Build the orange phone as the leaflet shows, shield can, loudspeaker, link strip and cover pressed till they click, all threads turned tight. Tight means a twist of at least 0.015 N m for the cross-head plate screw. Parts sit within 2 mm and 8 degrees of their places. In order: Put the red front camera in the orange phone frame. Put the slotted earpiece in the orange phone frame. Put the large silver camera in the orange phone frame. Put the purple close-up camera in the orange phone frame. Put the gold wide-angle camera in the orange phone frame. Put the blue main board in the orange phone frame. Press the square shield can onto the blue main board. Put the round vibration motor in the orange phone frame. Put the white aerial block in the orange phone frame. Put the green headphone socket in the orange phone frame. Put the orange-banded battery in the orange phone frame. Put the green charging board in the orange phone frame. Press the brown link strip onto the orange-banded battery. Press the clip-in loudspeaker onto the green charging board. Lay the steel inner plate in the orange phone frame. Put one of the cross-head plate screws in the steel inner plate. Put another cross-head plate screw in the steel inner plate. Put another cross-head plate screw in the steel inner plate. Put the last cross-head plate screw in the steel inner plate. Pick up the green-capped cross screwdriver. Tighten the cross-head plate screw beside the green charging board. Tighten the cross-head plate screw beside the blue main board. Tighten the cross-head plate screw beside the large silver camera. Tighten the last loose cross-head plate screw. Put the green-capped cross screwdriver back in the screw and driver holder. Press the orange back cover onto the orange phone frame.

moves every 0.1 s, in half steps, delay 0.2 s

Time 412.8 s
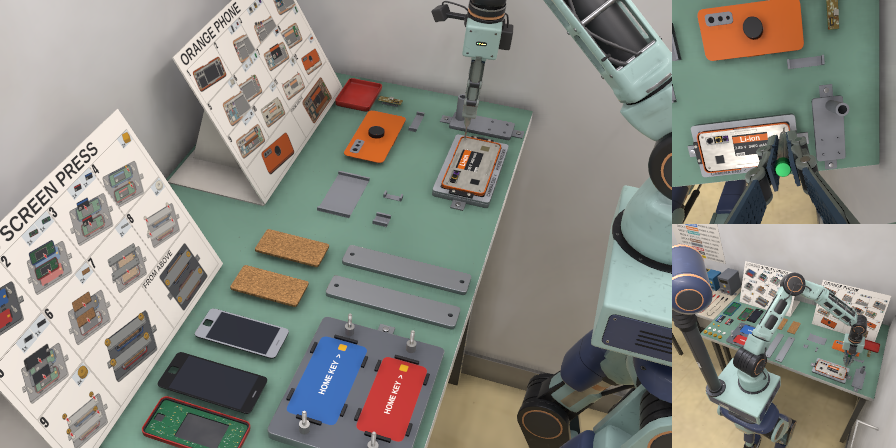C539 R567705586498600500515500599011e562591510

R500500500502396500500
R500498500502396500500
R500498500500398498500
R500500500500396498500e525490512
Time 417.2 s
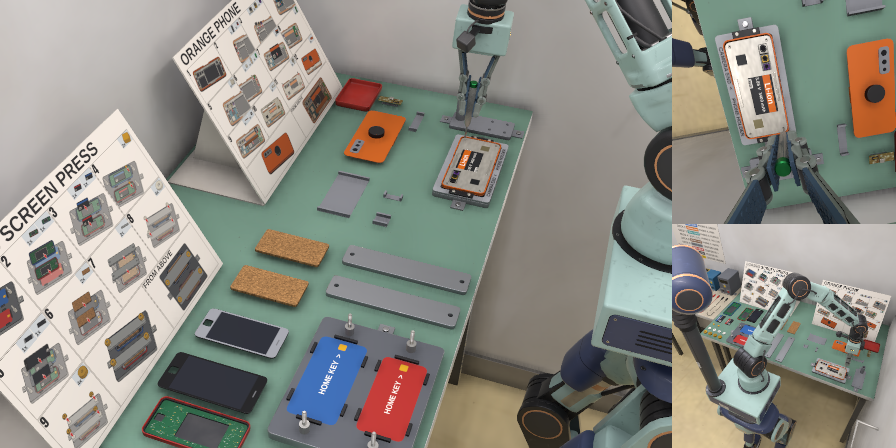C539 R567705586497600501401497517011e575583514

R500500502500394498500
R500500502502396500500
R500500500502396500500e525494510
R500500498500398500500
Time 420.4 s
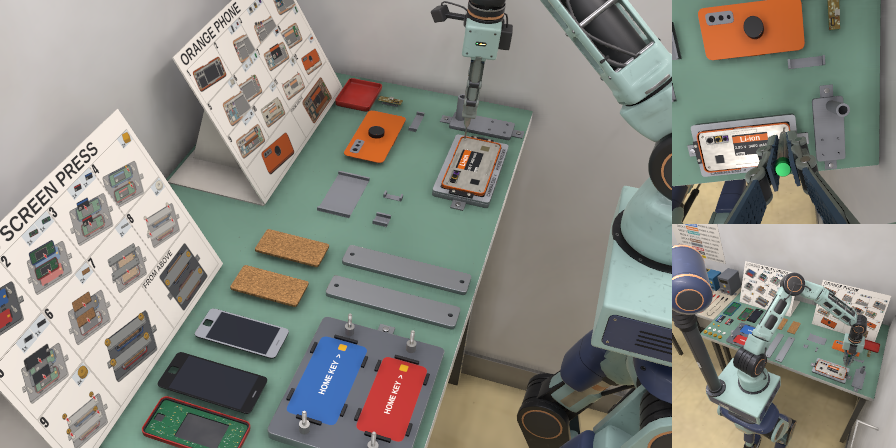C539 R567705586498600500515500599011e561591509

R500500500500394498500
R500500500502394498500
R500500500502394500500e527484510
R500498500500396500500
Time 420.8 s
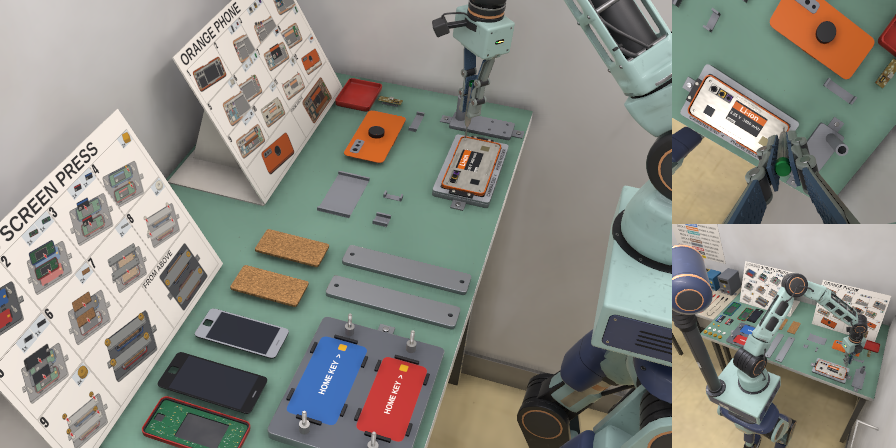C539 R567705586498600500442499582011e568587512

R500500502502394498500
R500498502502394498500
R500500498500394500500
R498500500500396500500
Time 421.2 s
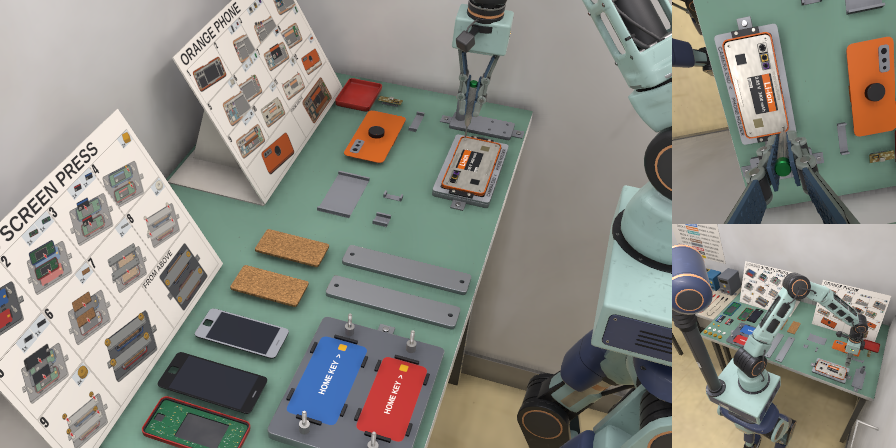C539 R567705586498600501401498516011e574583514

R498500500502394500500
R500498500502396498500
R500498500502396498500
R500500500500394500500
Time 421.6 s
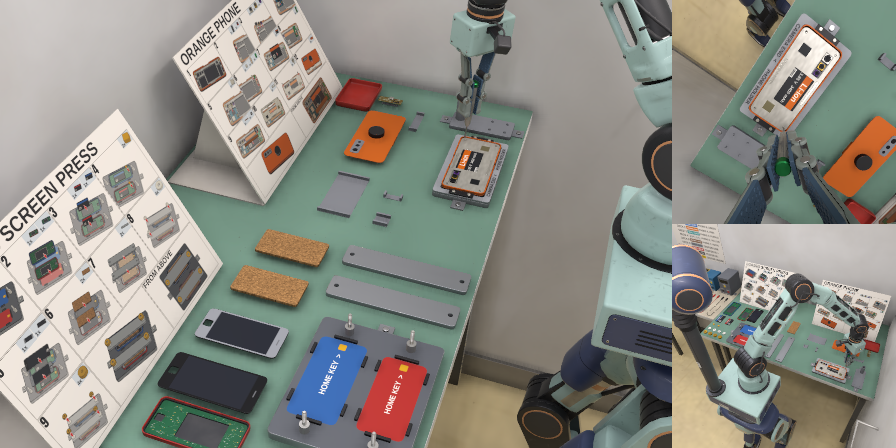C539 R566704587497600501419498441011e581581517

R500500500500400500500
R500500500502440500500
R500500500502478500500
hold
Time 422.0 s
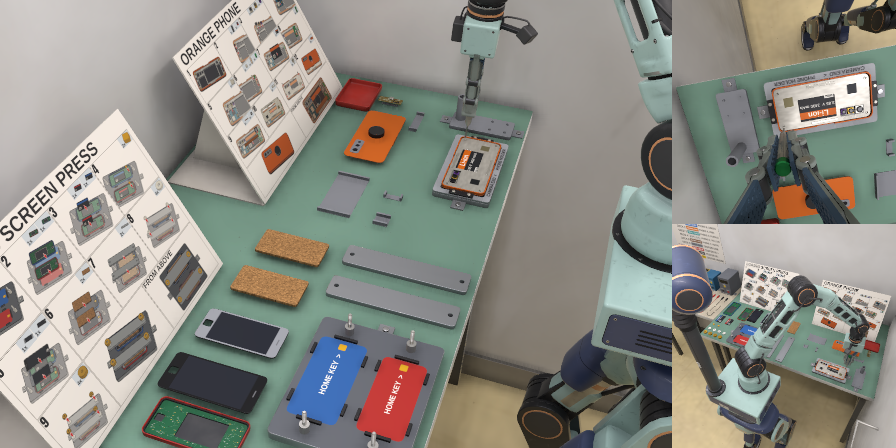C539 R566704587497600500480500402011e588579520

R500500500
hold
R500500498500500498500
hold
hold
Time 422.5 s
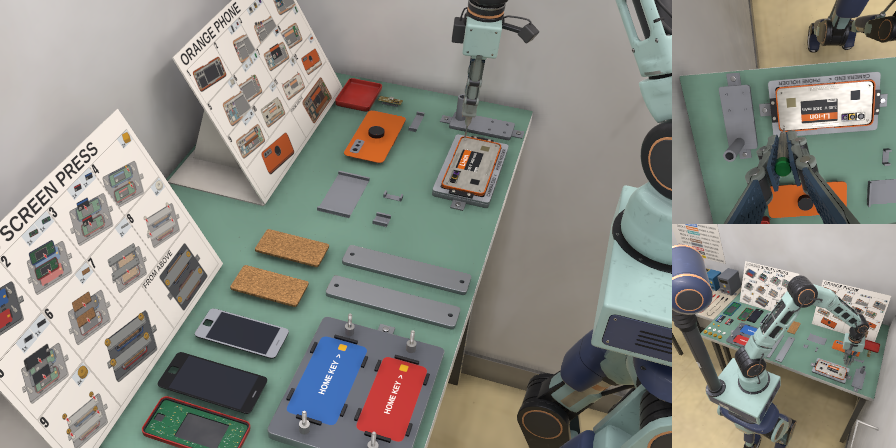C539 R566704587497600501484500401011e589579520

hold
R500500502498500500500
R500498502496500500500
hold
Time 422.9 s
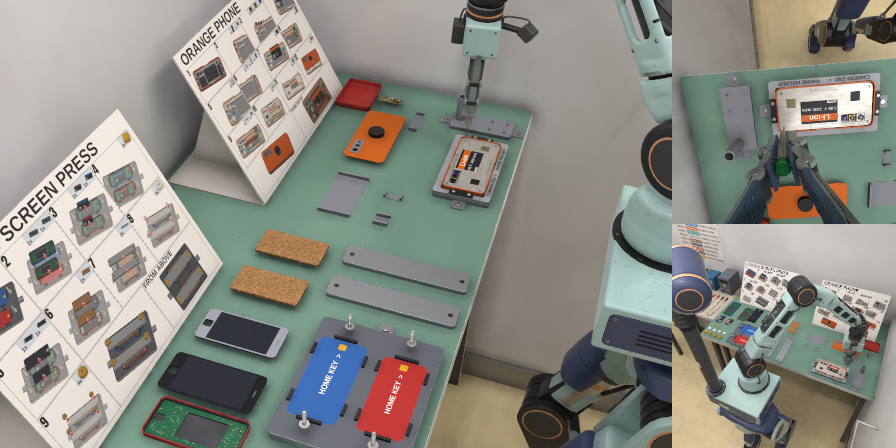C539 R566704586498600501484501401011e588579520

hold
R498500500
R498500502498500498500
hold
